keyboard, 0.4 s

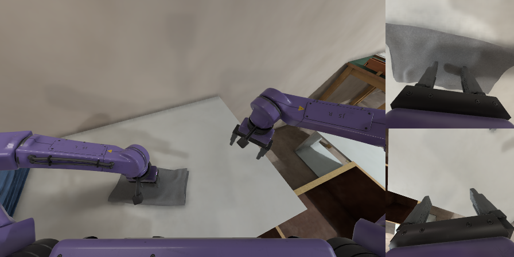R 198 464 275, -1 100 0, -83 -1 56, 94. L -173 592 187, 0 100 0, -100 0 5, 56. Base. Head 0 52. Camera 1426, 0 78 62, 100 0 0

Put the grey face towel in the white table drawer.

L> f8
